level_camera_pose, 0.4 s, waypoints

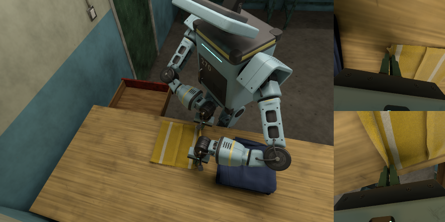R 118 1060 634, -12 99 4, -94 -12 31, 5. L 62 1058 405, -15 99 -2, -94 -14 30, 5. Base. Camera 1893, -8 80 59, 100 10 0
R529765408488599504406488531005 L516765351485599498406486530005 B500500500

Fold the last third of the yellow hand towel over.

R527757409480598506407480530004 L513757352478598501407479530004
